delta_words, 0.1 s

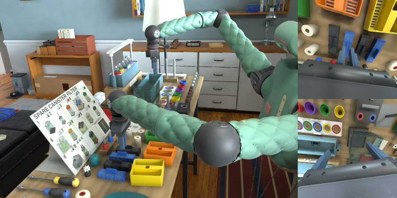R 7 470 1545, 0 100 0, 7 0 -100, 110. L -145 638 1010, 0 100 0, -26 1 -97, 13. Base. Camera 717, -2 39 92, 100 5 0

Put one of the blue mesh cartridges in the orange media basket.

R left 1 down 1 L left 10 down 17 away 3 tipnear 1 cw 1 B500500500
